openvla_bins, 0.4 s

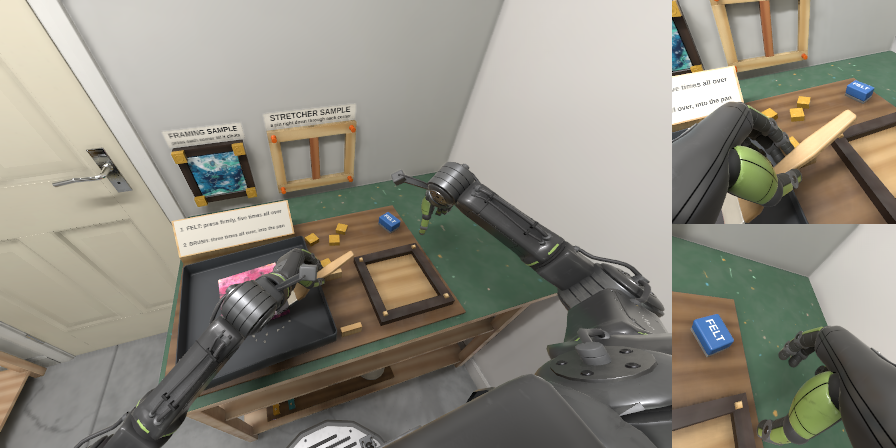R 247 -12 700, -1 71 71, 39 -65 65, 72, tips 15 3 124, 24 90 126, 6 90 126, -10 40 66, -22 39 59. L -41 119 591, 54 40 74, 24 77 -59, 15, tips 17 -31 124, 21 -63 125, 5 -59 125, -12 -56 121, -27 -84 110. Base. Camera 1429, 0 -71 -71

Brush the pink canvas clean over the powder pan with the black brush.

128 128 128 128 128 128 192 128 128 128 128 128 128 128 128 128 128 128 128 128 128 128 147 92 137 128 128 128 1 128 128 128 128 128 128 128 128 128 128 128 128 128 128 128 128 128 128
